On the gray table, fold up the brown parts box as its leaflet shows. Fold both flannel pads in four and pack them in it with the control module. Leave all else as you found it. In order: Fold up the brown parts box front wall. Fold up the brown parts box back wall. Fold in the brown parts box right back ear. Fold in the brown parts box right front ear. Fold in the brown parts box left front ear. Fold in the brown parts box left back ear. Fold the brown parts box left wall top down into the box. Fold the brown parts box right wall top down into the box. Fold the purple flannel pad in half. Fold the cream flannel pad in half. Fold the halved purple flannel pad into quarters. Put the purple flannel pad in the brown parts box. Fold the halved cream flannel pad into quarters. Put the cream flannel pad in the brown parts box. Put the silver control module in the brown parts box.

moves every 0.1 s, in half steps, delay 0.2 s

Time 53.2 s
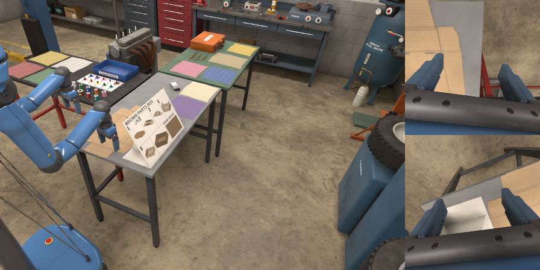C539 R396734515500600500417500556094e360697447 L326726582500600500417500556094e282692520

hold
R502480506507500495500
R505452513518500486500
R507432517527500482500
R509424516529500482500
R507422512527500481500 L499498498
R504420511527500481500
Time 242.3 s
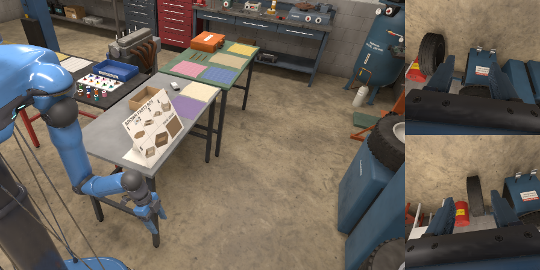C539 R437732307539591484540500592060e349721341 L477731399539590483540500592059e391721440

B533500500
B532500500
B531500500
B529500500
B528500501
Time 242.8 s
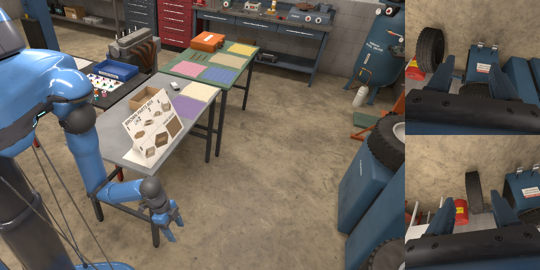C539 R454732300539591484540500592060e367721334 L494731392539590483540500592059e409721433

B527500501
B526500500
B524500499
B522500500
B521500500
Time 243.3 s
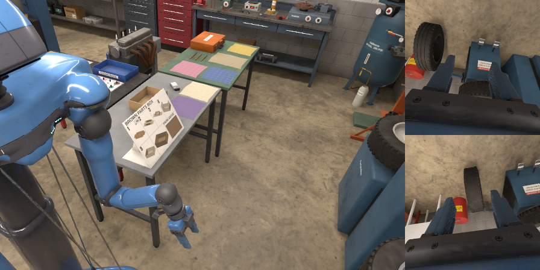C539 R468732294539591484539500592060e381721328 L508731386539590483540500592059e423721427

B519500500
B518500500
B516500500
B514500500
B513500500
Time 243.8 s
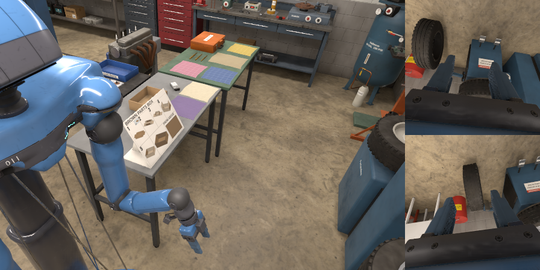C539 R478732290539591484539500592060e391721323 L518731382539590483540500592059e433721422

B511500500
B509500500
B508500500
B506500500
B504500500
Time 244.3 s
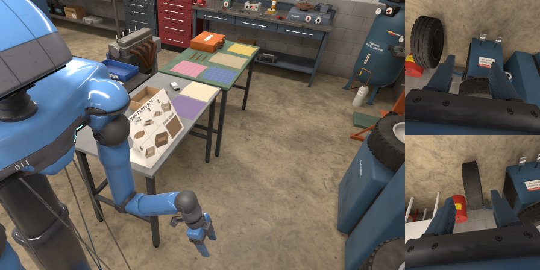C539 R484732287539591484540500592060e397721321 L523732379539590483540500592059e439721420

B502500500
hold
B502500502
B504500504
B506500506
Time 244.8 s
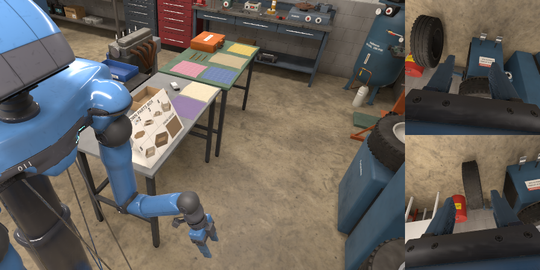C539 R486732287539591484539500592060e399721320 L525731379539590483540500592059e441721419

B507500508
B509500511
B511500513
B514501515
B516501517
